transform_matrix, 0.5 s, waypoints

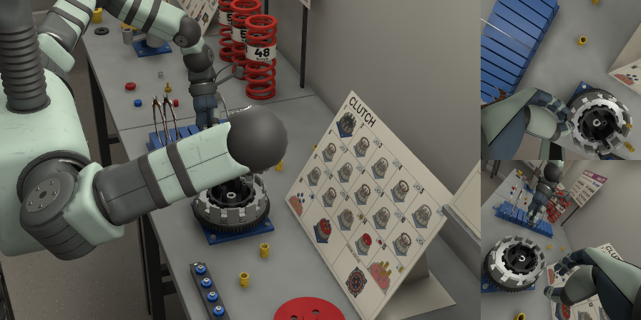R 453 51 193, -2 19 -98, 63 77 13, 30, tips 13 18 104, 20 60 105, 5 61 105, -8 34 56. L 445 275 131, -10 -90 -43, -8 -42 90, 12, tips 13 -27 104, 19 -52 105, 5 -52 106, -8 -34 54. Base. Camera 52 -1069 1054, 26 78 -57, 95 -32 -1
right matrix: -0.778 0.628 -0.025 0.453 0.614 0.767 0.186 0.051 0.136 0.130 -0.982 0.193; gripper: 0.030; thumb: 0.013 0.018 0.104; index: 0.020 0.060 0.105; middle: 0.005 0.061 0.105; ring: -0.008 0.034 0.056
left matrix: 0.992 -0.085 -0.098 0.445 -0.125 -0.424 -0.897 0.275 0.035 0.902 -0.431 0.131; gripper: 0.012; thumb: 0.013 -0.027 0.104; index: 0.019 -0.052 0.105; middle: 0.005 -0.052 0.106; ring: -0.008 -0.034 0.054
base: 0.000 0.000 0.000

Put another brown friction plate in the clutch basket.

right matrix: -0.778 0.628 -0.024 0.453 0.614 0.767 0.186 0.051 0.136 0.130 -0.982 0.193; ring: -0.008 0.035 0.055
left matrix: 0.812 -0.521 -0.261 0.425 -0.544 -0.517 -0.660 0.335 0.209 0.679 -0.704 0.165; ring: -0.008 -0.034 0.055
